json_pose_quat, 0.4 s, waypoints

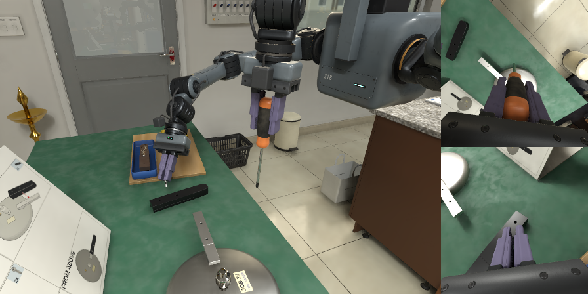R 709 -8 75, 44 55 -71, 78 -63 0, 8. L 546 233 297, 5 0 -100, -50 87 -3, 30. Base. Camera 827 649 499, -36 -81 -45, -91 41 0
{"right": {"position": [0.709, -0.008, 0.075], "rotation": [0.166, -0.834, -0.399, -0.344], "gripper": 0.008}, "left": {"position": [0.546, 0.233, 0.297], "rotation": [0.025, -0.256, 0.966, -0.007], "gripper": 0.030}, "base": [0.000, 0.000, 0.000]}

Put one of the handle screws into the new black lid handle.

{"right": {"position": [0.715, -0.003, 0.074], "rotation": [0.169, -0.830, -0.405, -0.344], "gripper": 0.000}, "left": {"rotation": [0.025, -0.257, 0.966, -0.008], "gripper": 0.000}}
